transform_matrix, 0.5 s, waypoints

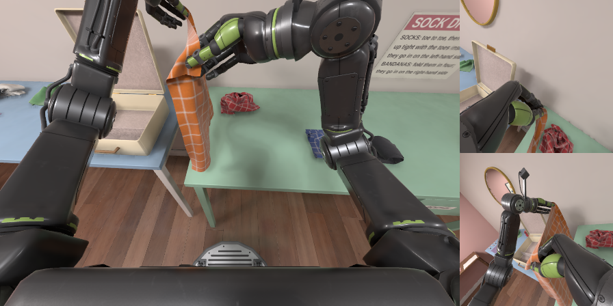R 400 68 606, -18 89 -43, 98 20 0, 0, tips 14 43 125, 21 52 126, 5 50 125, -12 46 122, -28 49 110. L 722 144 614, 56 -53 -64, -69 -73 0, 0, tips 17 -42 125, 22 -54 127, 7 -45 124, -13 -47 121, -28 -49 110. Base. Head 0 52. Camera 99 1 720, 61 0 -79, 0 -100 0
right matrix: -0.083 0.980 -0.181 0.400 0.418 0.200 0.886 0.068 0.904 -0.002 -0.427 0.606; gripper: 0.000; thumb: 0.014 0.043 0.125; index: 0.021 0.052 0.126; middle: 0.005 0.050 0.125; ring: -0.012 0.046 0.122; little: -0.028 0.049 0.110
left matrix: 0.464 -0.686 0.561 0.722 -0.439 -0.728 -0.527 0.144 0.770 -0.002 -0.639 0.614; gripper: 0.000; thumb: 0.017 -0.042 0.125; index: 0.022 -0.054 0.127; middle: 0.007 -0.045 0.124; ring: -0.013 -0.047 0.121; little: -0.028 -0.049 0.110
base: 0.000 0.000 0.000
head: 0.000 0.907

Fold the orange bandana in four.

right matrix: -0.090 0.980 -0.178 0.398 0.410 0.199 0.890 0.068 0.908 0.007 -0.420 0.608; thumb: 0.019 0.079 0.106; index: 0.019 0.030 0.116; middle: 0.005 0.041 0.120; ring: -0.012 0.047 0.122
left matrix: 0.463 -0.683 0.565 0.723 -0.439 -0.730 -0.523 0.145 0.770 -0.006 -0.638 0.612; thumb: 0.020 -0.076 0.106; index: 0.019 -0.029 0.115; middle: 0.005 -0.039 0.120; ring: -0.013 -0.048 0.122; little: -0.028 -0.050 0.110
